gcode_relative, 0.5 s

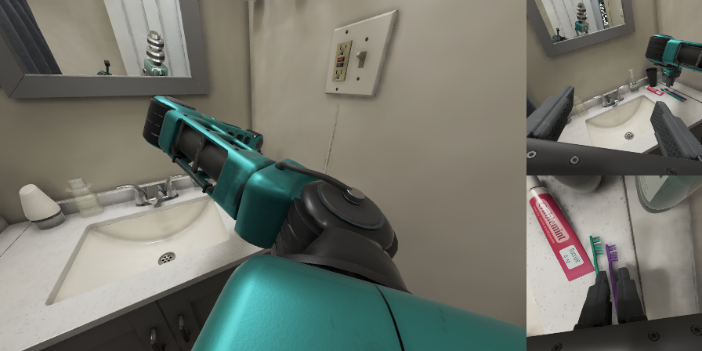R 320 -654 876, 17 -18 -97, -71 -70 0, 13. L 333 11 1209, 41 -91 -7, -84 -35 -41, 94. Camera 69 -87 1245, 28 -84 -46, -95 -31 0

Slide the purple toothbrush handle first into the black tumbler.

T1 G91 G1 X2.3 Y2.9 Z-23.0 A8.0 B7.7 C0.9 S13.0
